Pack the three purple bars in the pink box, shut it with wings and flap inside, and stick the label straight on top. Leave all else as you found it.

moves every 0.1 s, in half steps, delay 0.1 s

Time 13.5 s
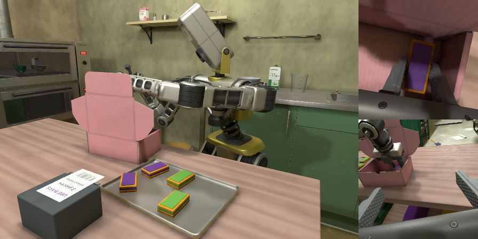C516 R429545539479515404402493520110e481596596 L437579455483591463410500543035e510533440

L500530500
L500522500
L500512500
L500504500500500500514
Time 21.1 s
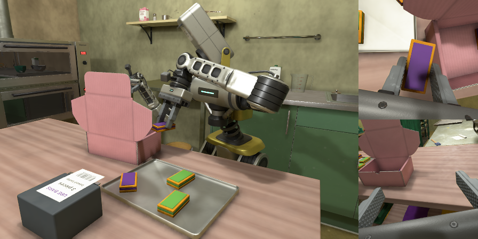C516 R429545539479515404402492521110e481596596 L485558437464590474434496575036e553524400

L399496533501470496500e410456572
L399504527501468496500
L404514522499468496500
L416522517499470496500
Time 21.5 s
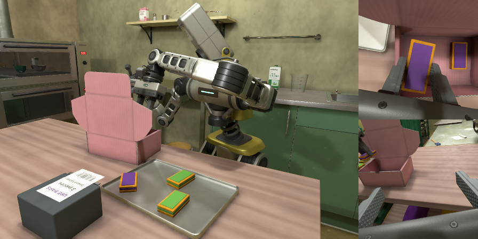C516 R429545539478516404402493521110e481596596 L464556445474591467419498559036e532517415

L439520512502478498500
L462514506502486500500
L484506502
hold
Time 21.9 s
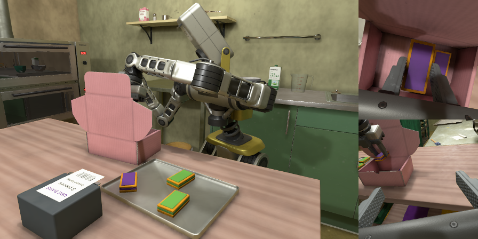C516 R428545539479516404402493521110e481596596 L451560448482592464410500544036e520518428

hold
hold
hold
L498510500
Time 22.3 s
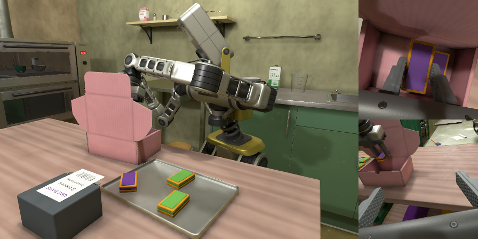C516 R428545539479515404402493520110e481596596 L450560448482591464410500544036e520519428

L496524501
L496546501
L496562501500502500500
L498572500
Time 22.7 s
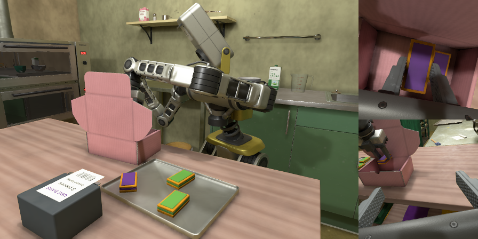C516 R428545539479515404402493520110e481596596 L450566448482591464410500544036e519521427

L500570498
L500558500
L500544500
L500532502
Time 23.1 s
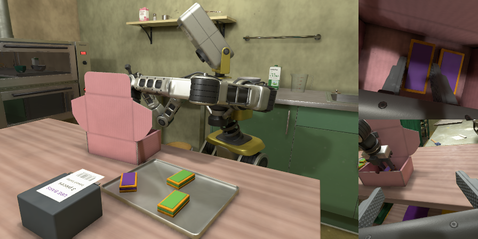C516 R428545539479515404402493520110e481596596 L449580448482591464410500544036e518528426

L500522500
L500512500
L502504500500500500512
hold
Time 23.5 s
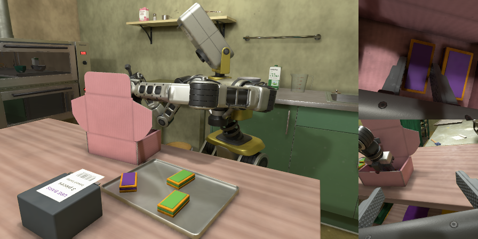C516 R428545539479515404402493520110e481596596 L449585448482591464410500544036e518531426

L500500500
hold
hold
hold
L500488500
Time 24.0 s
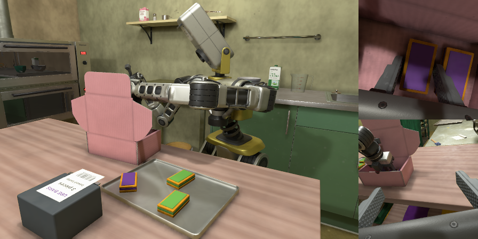C516 R429545539479515404402493520110e481596596 L450585448482591464410500544048e518531426

L500470500
L500444500
L502422500
L509410496500500502500
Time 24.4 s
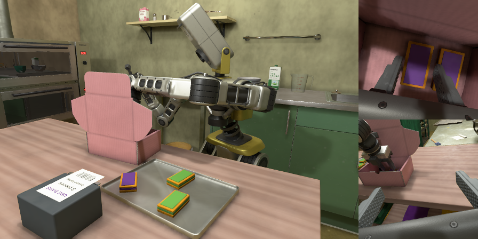C516 R428545539479515404402493520110e481596596 L450577448482591464410500544048e518528426

L521408491501502504500
L543418480502502510500
L562428468503502514500
L570432458504502516500
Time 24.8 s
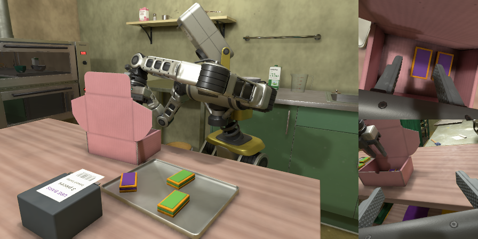C516 R428545540479515404402493520110e481596596 L456558445476591465411494545048e524519422

L568432454504502516500
L563432451505500513500
L559432444505496511503
L555436434506492509500
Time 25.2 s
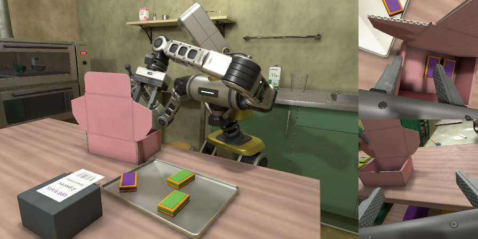C516 R429545539479515404402493520110e481596596 L471543435466588468413483546048e541514409

L546444424506490507500
L531464411507484503500
L515490402508476498500
L495524405511472493500
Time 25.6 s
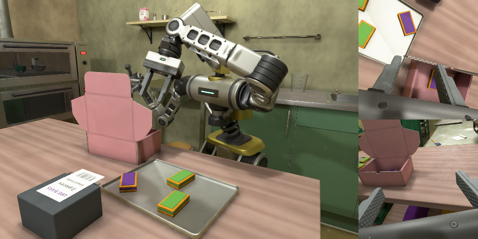C516 R429545540479515404402493520110e481596596 L479533418465588469410477536051e555513403

L477550415510470490503
L466570430511470487500
L461580445511472485500
L459588456511472483500
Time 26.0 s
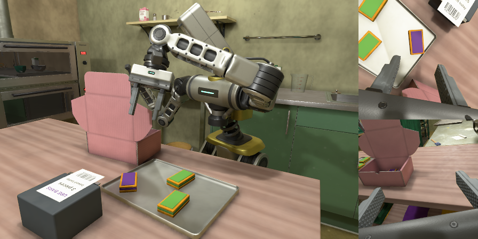C516 R428545539479515404402493521110e481596596 L475545401479593471402483514054e553518402

L462590466513472483500
L470584476513474483500
L480572484511476485500
L488550490508482490500
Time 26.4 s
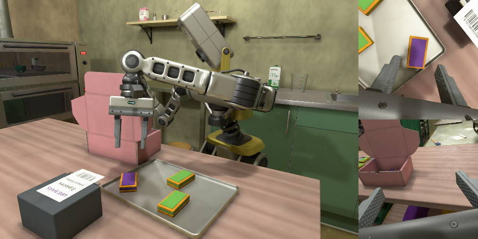C516 R428545539479516404402493521110e481596596 L468563394497597478400495493054e541525406

L493530495505490495500
L498512498502496498500
hold
L500500500
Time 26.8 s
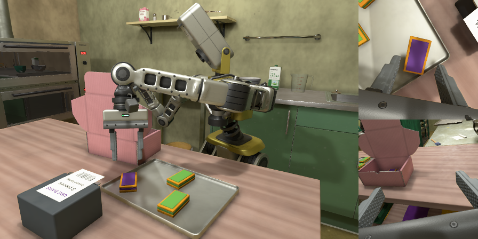C516 R428545539479516404402493520110e481596596 L467569393503598481401500486054e536528408

hold
L500502500500500500497
L500510500500500500496
L500522498
L501542496
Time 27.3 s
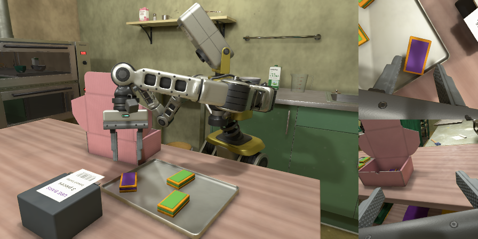C516 R429545539479515404402493520110e481596596 L467570393502598481401500486050e536528408

L502556498
L500554500
L500544500
L500532500
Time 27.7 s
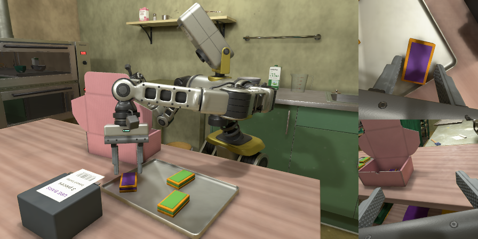C516 R428545539479515404402493520110e481596596 L467580392502598481401500486050e537533407

L500524500
L500512500
hold
L500500500
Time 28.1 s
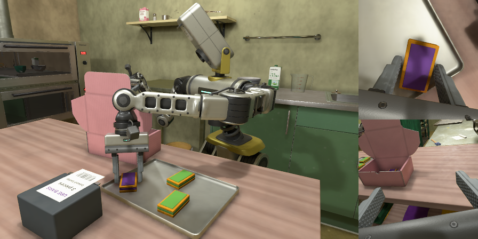C516 R428545539479515404402493520110e481596596 L467585392503598481401500486050e537536406

L500500500500500500497
hold
L500500500500500500497
hold
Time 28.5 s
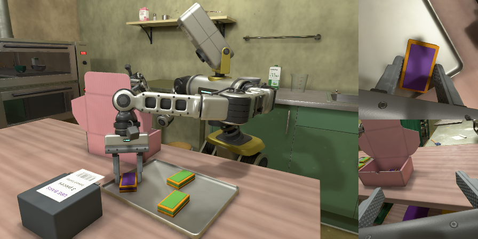C516 R428545539479515404402493520110e481596596 L467585392502598481401500486044e537536406

L500500500500500500497
hold
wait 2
L500500500500500500497
L500500500500500500496
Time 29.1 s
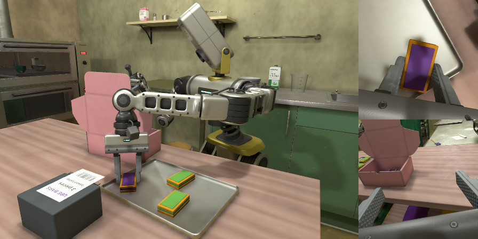C516 R428545539479515404402493520110e481596596 L467585392502598481401500486041e537536406

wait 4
L500500500500500500497
L500500500500500500509
L500500500500500500497
hold
hold
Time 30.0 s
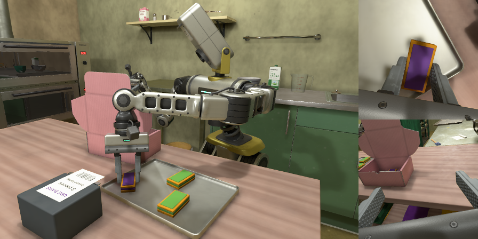C516 R429545539479515404402493520110e481596596 L467585392502598481401500486036e537536406

hold
L500490500
L502474500
L505452497498502502500
L511436495497506505500
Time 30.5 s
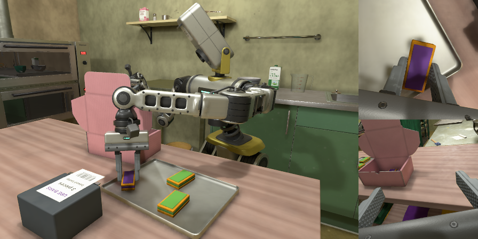C516 R428545539479515404402493520110e481596596 L467583392503598481401500486034e537535406

L529422493492512510500
L546418496489518515500
L560422503489520517500e588468464
L565430516491520516500e590474470
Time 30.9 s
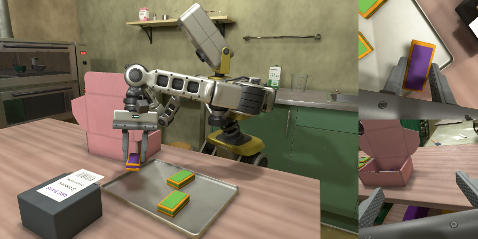C516 R428545539479515404402493520110e481596596 L473567391494597476400492494034e547528402

L569438532491522514500e587482476
L568448548492522512500e578486484
L562458564495522507500
L552468578499522504500
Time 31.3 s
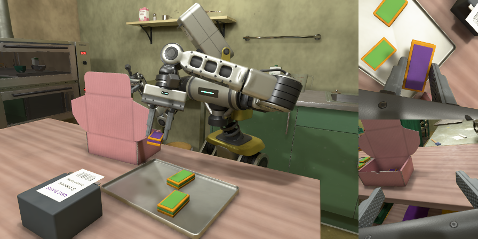C516 R429545539479515404402493520110e481596596 L487554398479593471402481511034e566524397

L535482591502522500500
L514496599503522493500
L488510603504520489500
L469518599505518487500
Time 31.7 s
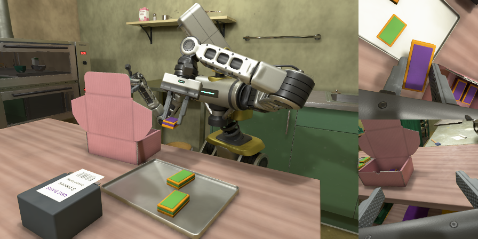C516 R429545539479515404402492520110e481596596 L495549416474593475406481527034e569521397

L454524588505514487500
L442526581503512485500
L432528571503512485500
L426528562503510485500
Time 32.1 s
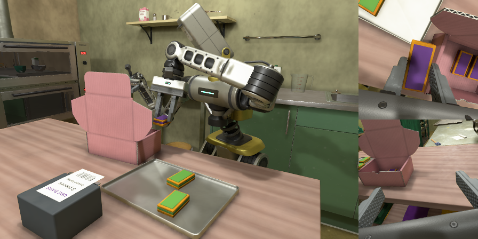C516 R429545539479516404402492521110e481596596 L485554435481596480408489537034e550519403

L427526549503508487500
L433522540502508489500
L451516527501506494500
L469510517501504496500
